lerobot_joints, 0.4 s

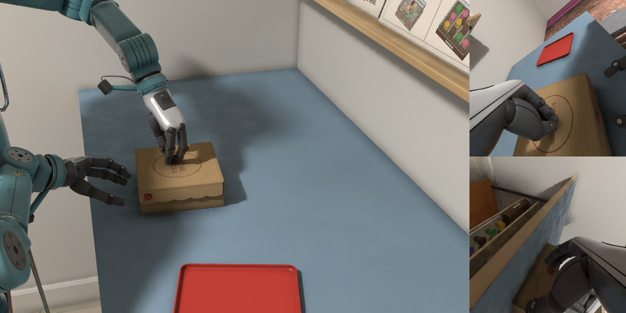R joints 24 33 -86 124 -43 -61 4, 344 -34 839, 85 -18 -49, 20 98 0, 70, tips 15 4 124, 21 89 126, 4 89 125. L joints 77 29 -95 101 59 -44 18, 453 7 875, 0 0 -100, -46 89 0, 0, tips 13 -42 123, 22 -50 125, 4 -51 125. Torso joints 327. Base. Camera 291 -1071 1475, 24 84 -48, 96 -27 0
{"right_j1.pos": 23.6, "right_j2.pos": 33.2, "right_j3.pos": -86.3, "right_j4.pos": 123.5, "right_j5.pos": -43.1, "right_j6.pos": -61.3, "right_j7.pos": 3.6, "right_grip.pos": 72, "right_thumb_x.pos": 14.7, "right_thumb_y.pos": 4.5, "right_thumb_z.pos": 124.4, "right_index_x.pos": 21.4, "right_index_y.pos": 89.3, "right_index_z.pos": 125.7, "right_middle_x.pos": 3.9, "right_middle_y.pos": 88.9, "right_middle_z.pos": 125.0, "left_j1.pos": 76.7, "left_j2.pos": 29.0, "left_j3.pos": -95.0, "left_j4.pos": 101.2, "left_j5.pos": 59.1, "left_j6.pos": -43.7, "left_j7.pos": 17.9, "left_grip.pos": 0, "left_thumb_x.pos": 13.0, "left_thumb_y.pos": -42.0, "left_thumb_z.pos": 123.1, "left_index_x.pos": 21.9, "left_index_y.pos": -49.6, "left_index_z.pos": 125.2, "left_middle_x.pos": 4.4, "left_middle_y.pos": -50.8, "left_middle_z.pos": 125.0, "t1.pos": 326.6, "forward.pos": 0.0, "left.pos": 0.0, "turn_left.pos": 0.0}

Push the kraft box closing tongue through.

{"right_j1.pos": 26.3, "right_j2.pos": 33.3, "right_j3.pos": -86.3, "right_j4.pos": 122.8, "right_j5.pos": -40.1, "right_j6.pos": -61.0, "right_j7.pos": 3.8, "right_grip.pos": 72, "right_thumb_x.pos": 14.7, "right_thumb_y.pos": 4.9, "right_thumb_z.pos": 124.4, "right_index_x.pos": 21.4, "right_index_y.pos": 88.7, "right_index_z.pos": 125.6, "right_middle_x.pos": 3.9, "right_middle_y.pos": 89.1, "right_middle_z.pos": 125.0, "left_j1.pos": 76.6, "left_j2.pos": 28.9, "left_j3.pos": -95.2, "left_j4.pos": 101.0, "left_j5.pos": 59.0, "left_j6.pos": -43.6, "left_j7.pos": 17.9, "left_grip.pos": 0, "left_thumb_x.pos": 14.0, "left_thumb_y.pos": -44.1, "left_thumb_z.pos": 122.6, "left_index_x.pos": 22.3, "left_index_y.pos": -48.8, "left_index_z.pos": 125.2, "left_middle_x.pos": 4.5, "left_middle_y.pos": -50.6, "left_middle_z.pos": 125.0, "t1.pos": 326.3, "forward.pos": 0.0, "left.pos": 0.1, "turn_left.pos": 0.0}
